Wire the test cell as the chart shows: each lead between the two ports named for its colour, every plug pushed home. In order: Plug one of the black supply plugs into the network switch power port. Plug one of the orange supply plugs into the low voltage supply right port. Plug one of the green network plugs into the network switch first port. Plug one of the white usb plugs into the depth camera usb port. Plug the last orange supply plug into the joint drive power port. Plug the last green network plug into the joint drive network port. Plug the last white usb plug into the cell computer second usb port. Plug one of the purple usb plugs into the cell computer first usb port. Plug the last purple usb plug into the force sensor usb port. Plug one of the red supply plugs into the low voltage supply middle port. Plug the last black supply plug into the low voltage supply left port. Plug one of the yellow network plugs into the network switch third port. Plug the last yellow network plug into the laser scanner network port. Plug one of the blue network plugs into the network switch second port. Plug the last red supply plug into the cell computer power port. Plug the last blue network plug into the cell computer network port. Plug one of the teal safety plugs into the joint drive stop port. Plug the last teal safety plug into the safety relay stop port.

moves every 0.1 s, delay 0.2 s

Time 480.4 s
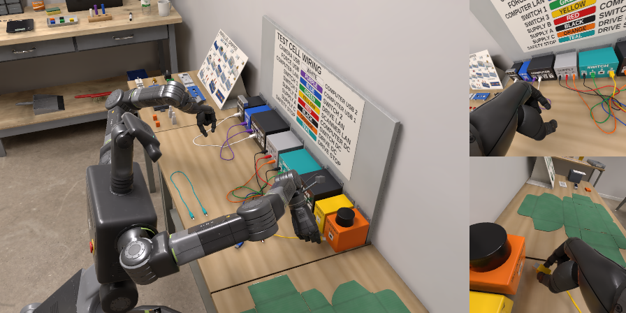C536 R571777519539591510512506401003t521534624i516558626m507545563r490543556l478542551e517710473 L477730613520597484437500423012t514472624i515434626m507457574r490460566l479461559e390716639

R500499499497492500500
R499499498495487499500
R499499498493483499500e501497493
R499499498492481498500e503502490
R499499498492482498500
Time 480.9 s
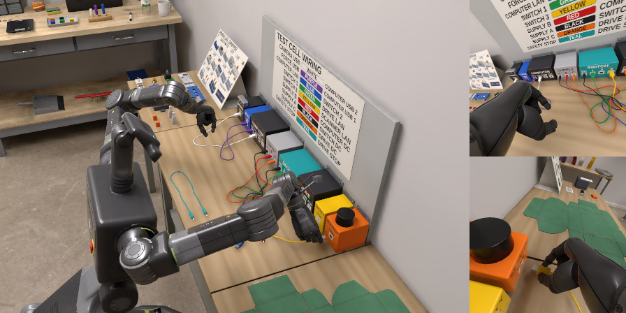C536 R571777519538592510527499404003t517533624i520558626m507545563r490543556l478542551e517709471 L477730613520597484437500423012t514472624i515434626m507457574r490460566l479461559e390716639

R499500498494485498500
R499499499495489498500
R499499499497494499500t503520493i500478490
hold
hold
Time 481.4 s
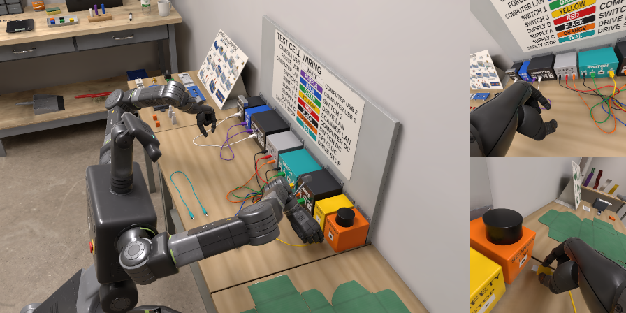C536 R571777519538592509548489413003t517533624i519558626m507545563r490543556l478542551e517708468 L477730613520597484437500423012t514472624i515434626m507457574r490460566l479461559e390716639

Rt503520493i503480492
hold
hold
Rt501520493i500478491
hold
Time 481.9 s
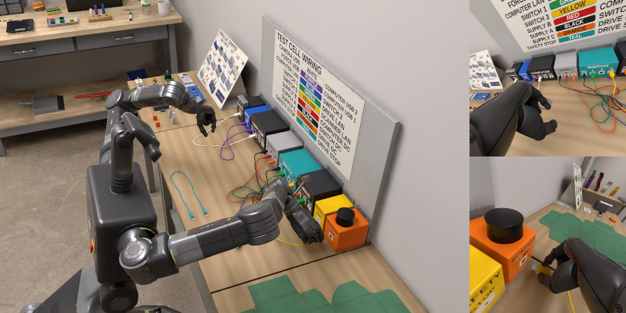C536 R571777519538592509548489413003t519533624i521558626m507545563r490543556l478542551e517708468 L477730613520597484437500423012t514472624i515434626m507457574r490460566l479461559e390716639

hold
Ri504480492
R501499500501501500500
R504499501501504500500
R507500503502509500500i501479490
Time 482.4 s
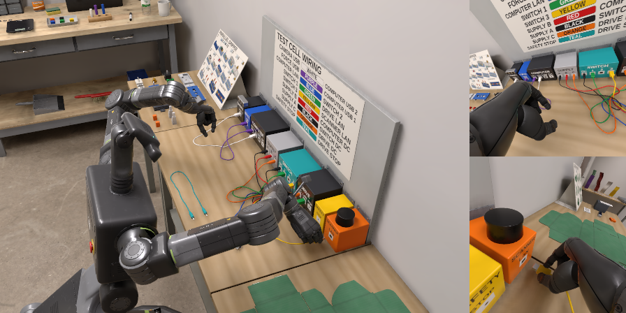C536 R571777519538592509548489413003t519533624i519558626m507545563r490543556l478542551e517708468 L477730613520597484437500423012t514472624i515434626m507457574r490460566l479461559e390716639

R510501504502513500500
R511501505502513500500
R510500504502508500500t502523492i504478491
R507499502501504500500t501522492i504479491
R504499500t500521493i503480492
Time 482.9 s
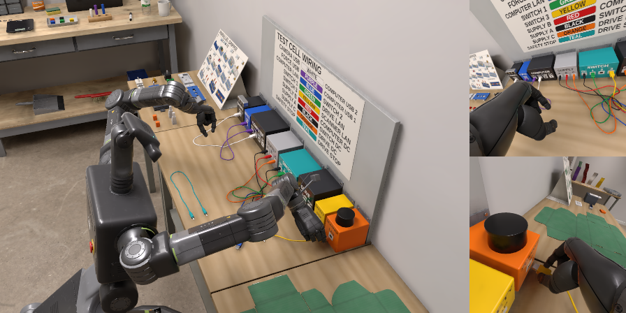C536 R576778521539592505532492406003t519533625i516557625m507545563r490543556l478542551e517713475 L478730614520597484437500423012t514472624i515434626m507457574r490460566l479461559e390716639

R503499499t500520493
hold
Rt500520493
Rt501524491i505475489
Rt501528488i506472486
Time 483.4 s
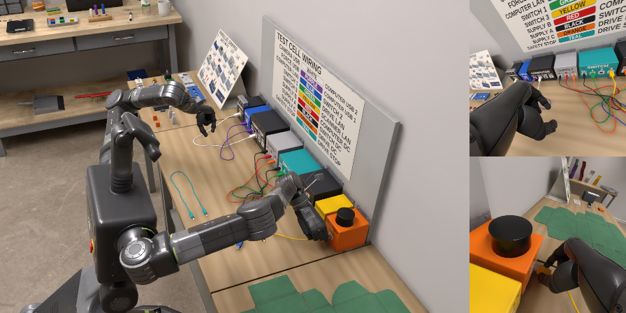C536 R577778522539592505531492405003t518533625i516558626m507545563r490543556l478542551e517714477 L477730613520597484437500423012t514472624i515434626m507457574r490460566l479461559e390716639

Rt502533485i507466482
R501499500t502537482i508463479
R503499501t503540479i509460475
R505499504500501499500
R506499506500503499500
R509500508501503499500
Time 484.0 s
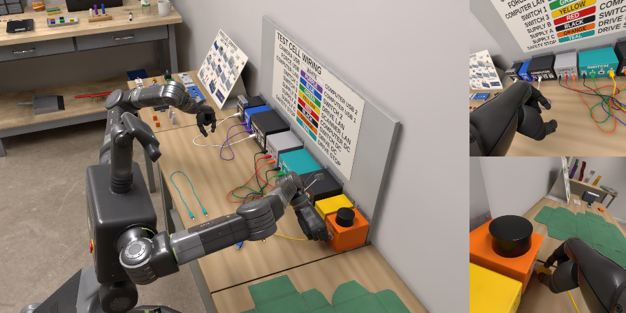C536 R578778522539592505531492405002t518534624i516558626m507545563r490543556l478542551e516714478 L477730613520597484437500423012t514472624i515434626m507457574r490460566l479461559e390716639

R510500507501503500500
R509501506
R507499506t507535481
R506500505
R506501504t509532483i510455473
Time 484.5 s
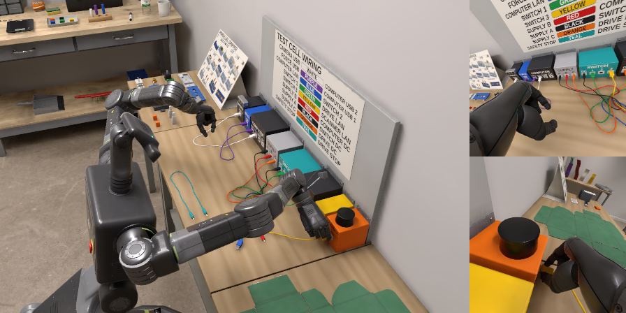C536 R580778524539592503526492404000t513538623i515562626m507545563r490543556l478542551e515717483 L477730613520597484437500423012t514472624i515434626m507457574r490460566l479461559e390716639

hold
Rt508534481i510455474
hold
hold
hold
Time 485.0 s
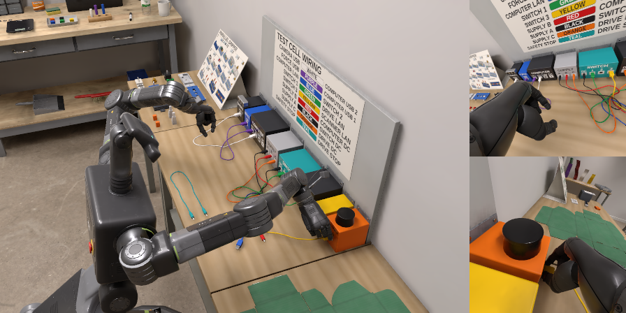C536 R581778525539592503526492404000t512540622i515564627m507545563r490543556l478542551e515718484 L477730613520597484437500423012t514472624i515434626m507457574r490460566l479461559e390716639

hold
R499500501
R495500500
R490500498
R484500496
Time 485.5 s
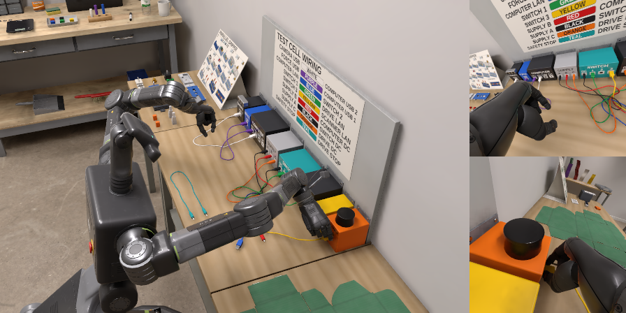C536 R581778525540592503526492404000t512541622i515564627m507545563r490543556l478542551e515717484 L477730613520597484437500423012t514472624i515434626m507457574r490460566l479461559e390716639

R479499494
R476498492t503533482
R475498492
R477499492t499533481
R481499493t502524485i507467480
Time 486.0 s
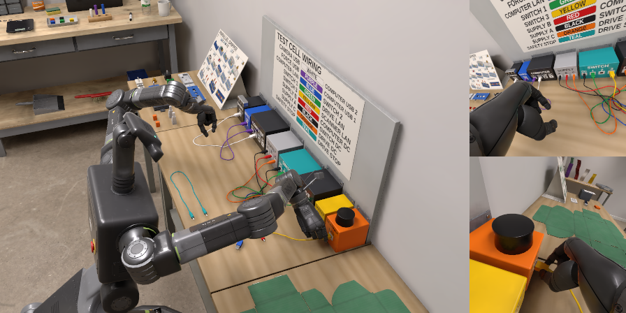C536 R575778523540592504527492404000t519541622i515562626m507545563r490543556l478542551e516713477 L478730614520597484437500423012t514472624i515434626m507457574r490460566l479461559e390716639

R482500494500501500500t502520489i506471484
R483498501502501500500t499490505i500502501m500499512r500498510l501497509
R482496510503500499500t499494505i500498501
R481494518505500498500
R481494523505500497500t500501500i501494499
